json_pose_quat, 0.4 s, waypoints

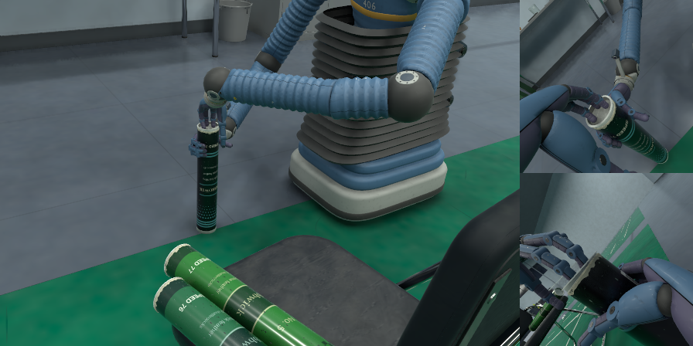R 694 -8 337, 17 97 16, 99 -17 -2, 69, tips 12 -1 143, 22 84 142, 6 82 142, -10 80 138. L 708 27 395, -10 -3 -99, 17 98 -5, 113, tips 14 12 141, 23 -109 142, 6 -124 142, -10 -99 137. Camera 1385 1251 1080, -49 -71 -50, -84 53 7
{"right": {"position": [0.694, -0.008, 0.337], "rotation": [0.497, -0.502, -0.412, -0.576], "gripper": 0.069, "thumb": [0.012, -0.001, 0.143], "index": [0.022, 0.084, 0.142], "middle": [0.006, 0.082, 0.142], "ring": [-0.010, 0.080, 0.138]}, "left": {"position": [0.708, 0.027, 0.395], "rotation": [0.050, -0.087, -0.995, 0.020], "gripper": 0.113, "thumb": [0.014, 0.012, 0.141], "index": [0.023, -0.109, 0.142], "middle": [0.006, -0.124, 0.142], "ring": [-0.010, -0.099, 0.137]}}

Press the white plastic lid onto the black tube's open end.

{"right": {"position": [0.694, -0.007, 0.337], "rotation": [0.498, -0.502, -0.411, -0.575], "gripper": 0.054, "thumb": [0.012, 0.002, 0.144], "index": [0.021, 0.080, 0.142], "middle": [0.006, 0.081, 0.142], "ring": [-0.010, 0.079, 0.137]}, "left": {"position": [0.708, 0.027, 0.389], "rotation": [0.052, -0.086, -0.995, 0.005], "index": [0.024, -0.105, 0.142], "middle": [0.004, -0.124, 0.143], "ring": [-0.010, -0.093, 0.138]}}
